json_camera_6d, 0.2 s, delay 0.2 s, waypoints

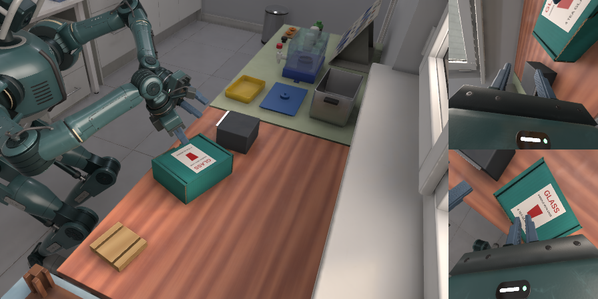R -118 -33 986, 33 60 73, 44 59 -68, 10. L -72 -129 1066, 79 60 -10, -36 59 72, 50. Base. Camera 733, 5 -77 -63
{"right": {"position": [-0.118, -0.033, 0.986], "rotation": [0.838, -0.541, 0.069, 0.437, 0.589, -0.680], "gripper": 0.010}, "left": {"position": [-0.072, -0.129, 1.066], "rotation": [-0.490, 0.539, -0.685, -0.358, 0.592, 0.722], "gripper": 0.050}, "base": [0.000, 0.000, 0.000]}

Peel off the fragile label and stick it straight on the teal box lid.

{"right": {"position": [-0.165, -0.049, 0.907], "rotation": [0.834, -0.546, 0.075, 0.444, 0.584, -0.680], "gripper": 0.040}, "left": {"position": [-0.072, -0.128, 1.066], "rotation": [-0.490, 0.539, -0.685, -0.358, 0.592, 0.722], "gripper": 0.050}, "base": [0.000, 0.000, 0.000]}
